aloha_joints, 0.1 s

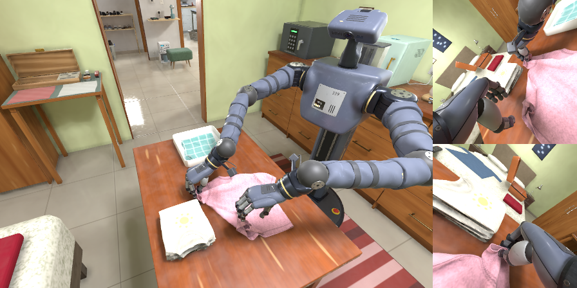R joints 85 4 -105 42 54 -53 72, 781 -77 32, 15 -4 -99, 96 -24 15, 0, tips 15 40 125, 22 51 126, 4 47 126, -12 47 122, -28 49 109. L joints 84 36 -82 70 88 -47 -13, 712 156 121, 16 -3 -99, -71 69 -14, 44, tips 15 -17 124, 21 -76 125, 4 -76 125, -13 -77 121, -27 -79 109. Torso joints 572. Base. Camera 1035 407 679, -47 -65 -60, -81 59 0
[1.459, 0.622, -1.428, 1.222, 1.534, -0.825, -0.230, 0.46, 0.015, -0.017, 0.124, 0.021, -0.076, 0.125, 0.004, -0.076, 0.125, -0.013, -0.077, 0.121, -0.027, -0.079, 0.109, 1.480, 0.066, -1.837, 0.731, 0.934, -0.928, 1.258, 0.00, 0.015, 0.040, 0.125, 0.022, 0.051, 0.126, 0.004, 0.047, 0.126, -0.012, 0.047, 0.122, -0.028, 0.049, 0.109, 0.572, 0.000, 0.000, 0.000]

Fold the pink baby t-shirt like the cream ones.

[1.479, 0.570, -1.474, 1.203, 1.439, -0.847, -0.026, 0.46, 0.015, -0.017, 0.124, 0.021, -0.076, 0.125, 0.004, -0.076, 0.125, -0.013, -0.077, 0.121, -0.027, -0.079, 0.109, 1.480, 0.066, -1.837, 0.730, 0.934, -0.928, 1.258, 0.01, 0.020, 0.076, 0.104, 0.019, 0.028, 0.114, 0.005, 0.037, 0.120, -0.012, 0.047, 0.122, -0.028, 0.049, 0.109, 0.572, 0.000, 0.000, 0.000]
